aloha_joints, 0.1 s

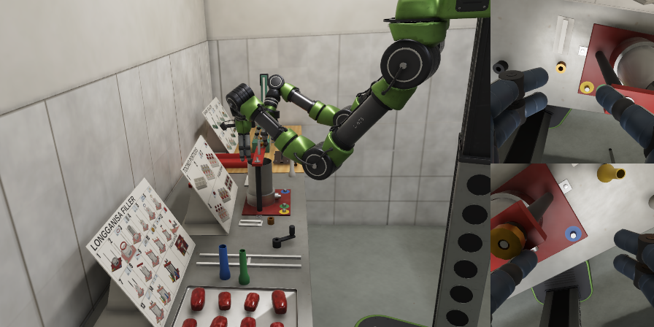R joints 7 35 81 43 -111 107, 657 -217 1040, 0 0 -100, -9 -100 0, 64, tips 0 -39 146, 12 43 147, -12 43 147. L joints -9 32 94 33 -101 138, 629 76 1077, -3 1 -100, 42 -91 -2, 40, tips 0 29 146, 12 -28 147, -12 -28 147. Torso joints 687. Base. Camera -5 1304 1567, 43 -83 -36, -90 -44 -5
[-0.153, 0.556, 1.645, 0.576, -1.757, 2.404, 0.32, 0.000, 0.029, 0.146, 0.012, -0.028, 0.147, -0.012, -0.028, 0.147, 0.114, 0.620, 1.414, 0.755, -1.932, 1.864, 0.51, 0.000, -0.039, 0.146, 0.012, 0.043, 0.147, -0.012, 0.043, 0.147, 0.687, 0.000, 0.000, 0.000]

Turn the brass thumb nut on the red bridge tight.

[-0.152, 0.560, 1.635, 0.576, -1.753, 2.401, 0.32, 0.000, 0.028, 0.146, 0.012, -0.028, 0.147, -0.012, -0.029, 0.147, 0.076, 0.660, 1.337, 0.741, -1.884, 1.864, 0.56, 0.000, -0.045, 0.146, 0.012, 0.043, 0.147, -0.012, 0.043, 0.147, 0.687, 0.000, 0.000, 0.000]
